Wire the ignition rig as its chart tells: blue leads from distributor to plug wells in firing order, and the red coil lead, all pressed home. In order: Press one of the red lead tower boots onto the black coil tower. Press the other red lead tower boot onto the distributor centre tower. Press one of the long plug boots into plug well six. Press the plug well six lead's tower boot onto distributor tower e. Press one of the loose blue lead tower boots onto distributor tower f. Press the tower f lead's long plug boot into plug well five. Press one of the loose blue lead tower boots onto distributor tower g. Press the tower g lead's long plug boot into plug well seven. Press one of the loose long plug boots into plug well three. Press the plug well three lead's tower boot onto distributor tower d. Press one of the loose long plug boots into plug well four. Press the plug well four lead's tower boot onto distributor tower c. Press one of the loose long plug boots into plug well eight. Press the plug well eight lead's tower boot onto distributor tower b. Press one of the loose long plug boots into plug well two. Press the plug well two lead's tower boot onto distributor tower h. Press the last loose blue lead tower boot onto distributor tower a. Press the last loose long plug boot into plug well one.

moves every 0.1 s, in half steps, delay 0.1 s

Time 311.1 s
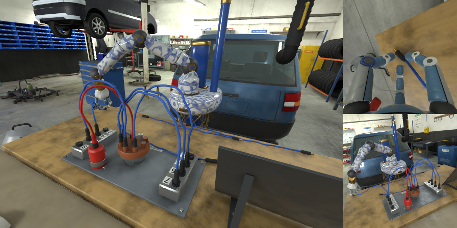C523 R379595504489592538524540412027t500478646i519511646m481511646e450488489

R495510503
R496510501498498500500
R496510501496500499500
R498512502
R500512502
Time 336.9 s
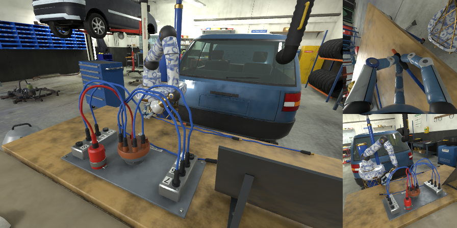C523 R455598479430564531559577474008t500490643i512504645m488505644e489480482

R500478500
Rm514494492
hold
hold
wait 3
R496494497498500498500
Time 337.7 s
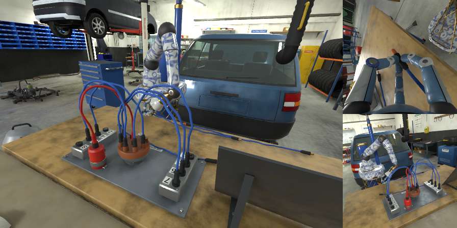C523 R455596479430564531558577474008t500490643i512504645m488504644e488478483

R494488491497500495500
R484482479492502490500
R475478467488502486500
R462472451481504480500
R452468439476504473500
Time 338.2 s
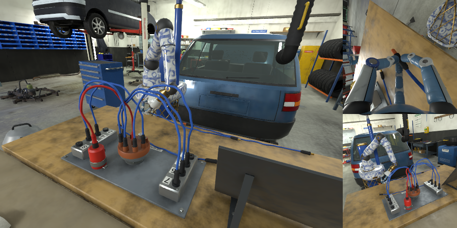C523 R452592474436572527564570468008t500490643i512504645m488504644e480469486

R446468429475506469500
R442468425473506467500t500505498
R443468423472506464500
R443468421472508462500
R441470420474508463500
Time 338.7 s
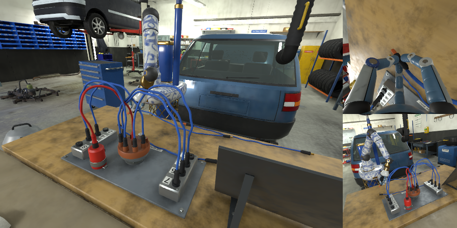C523 R438584453461592510578539451008t500489644i512504645m488504644e458458494

R439470420474508463500
R441470420475508461500
R441470420475508461500
R443472421475508461500
R443472421475508459500
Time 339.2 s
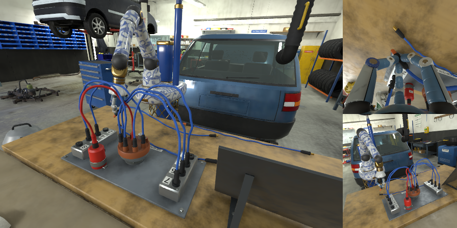C523 R422576431493599490580499439008t500489644i512504645m488505644e434459498

R443472421475508457500
R444472419477508457500
R445472421477508459500i484494490m514494492
R447474423479508460500
R455478435482506464500
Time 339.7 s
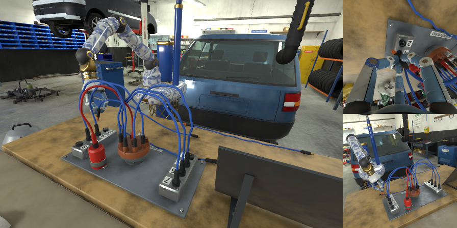C523 R407568410525592469568461438008t500489644i512504645m488505644e410474498

R465484447485504471500
R478490464489502480500
R486494477492502486500
hold
hold
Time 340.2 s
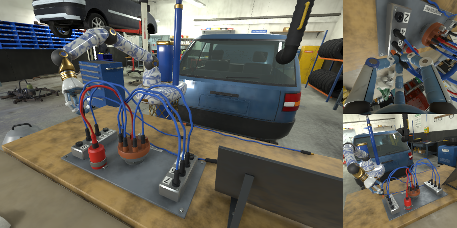C523 R400564399541582460556443440008t500489644i512503645m488505644e402485496

R500498500500500498500
hold
R500500500
Rt500505498i483495490m513493492
R502500500
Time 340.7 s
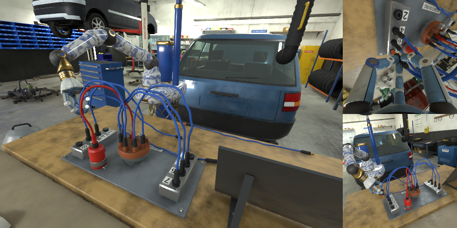C523 R400564399541582460556442440008t500489644i512503645m488505644e402486496

R502500500
hold
hold
hold
hold
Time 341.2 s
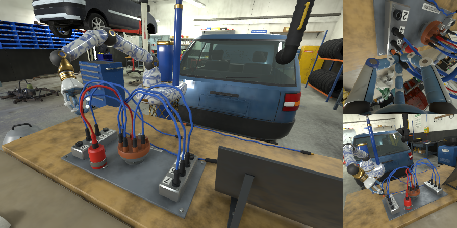C523 R400564399541582460556442440008t500489644i512503645m488504644e402485496

hold
hold
hold
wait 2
Ri482495489
R502500502
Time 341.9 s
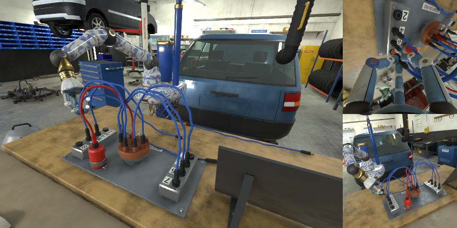C523 R400564399541582460556442440008t500489644i512503645m488504644e402485496

B502500500
R503498505 B503500500
R503500507 B504500500
R504498511 B505499500
R506498511 B506499500
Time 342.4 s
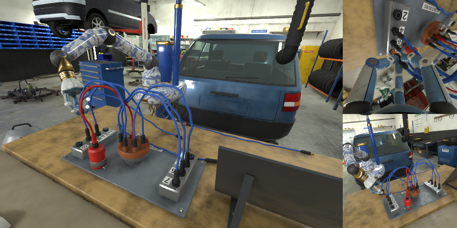C523 R400564399541582459556442441008t500489644i512504644m488504644e401484496

R506500511 B506499500
R508500512 B507499500
R510500514 B508499500
R507500516 B509500500
R509498518 B510499500
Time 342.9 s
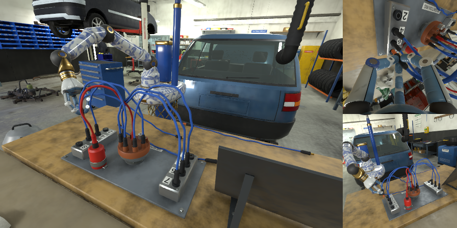C523 R400565399541582459556442440008t500489644i512504644m488504644e399481495

R511498518 B510499500
R509500518 B510499500
R511498518 B511499500
R511498518 B511499500
R509502520 B511499500
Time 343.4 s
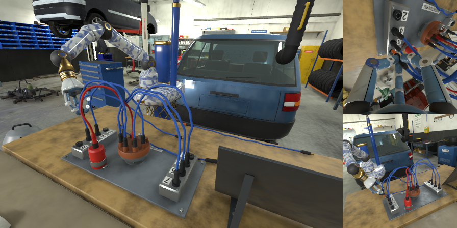C523 R400564399541582459556442440008t500489644i512504644m488504644e397477494

R511500520 B511499500
R511498518 B511499500
R509498518 B510499500
R509498518 B510499500
R509500518 B509499500
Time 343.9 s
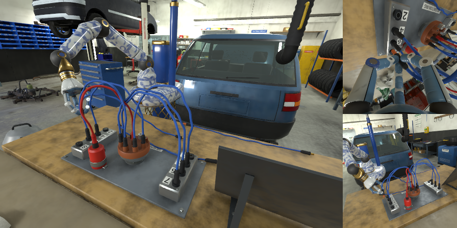C523 R400564399541582459556442440008t500489644i511504644m488504644e395473493

R507500516 B509499500
R507500516 B508499500
R508500512 B507499500
R508500512 B506500500
R506498511 B506500500
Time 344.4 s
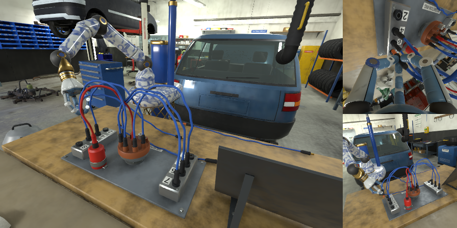C523 R400564399541582459556442440008t500489644i511504644m488504644e393471492

R504498509 B505499500
R501498506 B504499500
R501500504 B503500500
R504500503t500504498m515495492
hold
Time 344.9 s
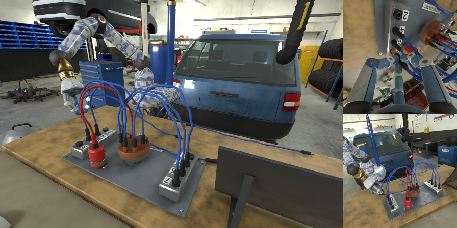C523 R400564399541582459556442440008t500489644i511504644m488504644e392470491

hold
hold
hold
hold
hold
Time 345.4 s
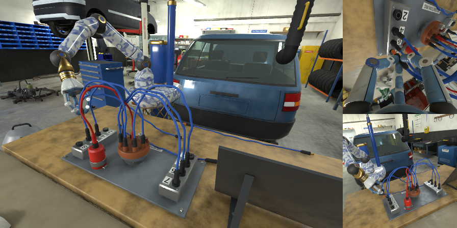C523 R400564399541582460556442440008t500489644i512504644m488504644e392470491

hold
Rm514494492
hold
hold
hold
hold
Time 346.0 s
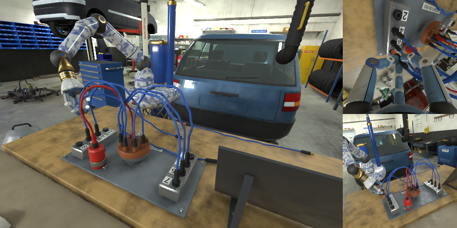C523 R400564399541582460556442440008t500489644i512504644m488504644e392470491

hold
hold
hold
hold
hold
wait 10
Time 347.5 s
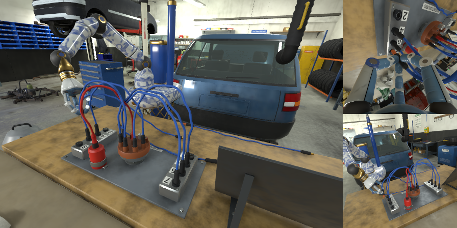C523 R400564399541582460556442440008t500489644i511503644m488504644e392470491

hold
hold
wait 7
Rm515494491
hold
hold
